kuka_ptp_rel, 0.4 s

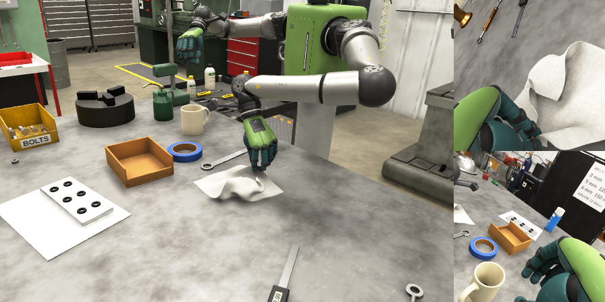R joints 71 63 -60 124 85 -49 20, 477 -119 1136, 8 37 -93, 70 64 32, 25, tips 15 27 124, 21 66 125, 4 67 126, -13 67 121, -28 70 110. L joints 71 63 -84 113 60 -111 137, 436 379 936, -9 -8 -99, 1 -100 7, 0, tips 14 -36 125, 21 -50 125, 4 -54 126, -12 -47 122, -28 -49 109. Camera 799 1168 1398, -30 -85 -43, -94 33 1

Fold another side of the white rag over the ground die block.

L: PTP_REL {A1 0.51, A2 0.13, A3 0.82, A4 -2.10, A5 1.98, A6 0.17, A7 -2.62}
L: GRIP(0.0)
